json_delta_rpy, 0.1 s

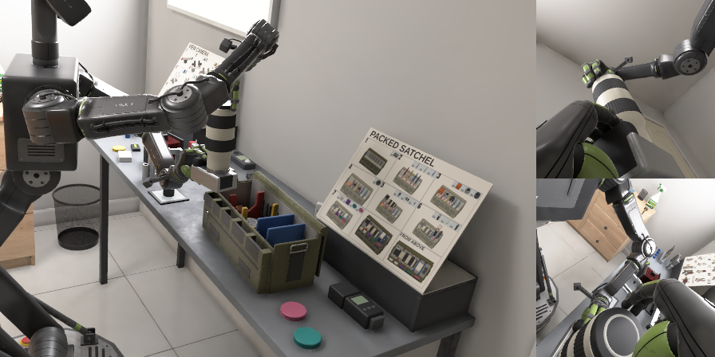R 473 -99 417, -2 -1 -100, -46 89 0, 73, tips 15 3 124, 24 92 125, 6 90 126, -10 43 56, -22 42 51. L 448 -68 210, 44 -90 3, 4 -1 -100, 57, tips 16 -7 124, 20 -80 125, 4 -77 125, -13 -82 121, -27 -85 110. Base. Camera 134 -1531 814, 30 87 -38, 95 -28 12

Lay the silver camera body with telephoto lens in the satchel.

{"right": {"grip": 0.99, "thumb": {"thumb_x": 0.0, "thumb_y": -10.6, "thumb_z": -1.0}, "index": {"index_x": 0.0, "index_y": 7.1, "index_z": 0.1}, "middle": {"middle_x": 0.1, "middle_y": 11.2, "middle_z": -0.2}, "ring": {"ring_x": -0.3, "ring_y": -1.8, "ring_z": 2.7}, "little": {"little_x": -0.4, "little_y": 0.0, "little_z": 3.2}}, "left": {"grip": 0.44, "thumb": {"thumb_x": -1.1, "thumb_y": -1.0, "thumb_z": 0.0}, "index": {"index_x": -0.1, "index_y": -1.4, "index_z": 0.9}, "middle": {"middle_x": -0.1, "middle_y": -1.2, "middle_z": 0.8}, "ring": {"ring_x": -1.0, "ring_y": 0.6, "ring_z": -0.1}}}
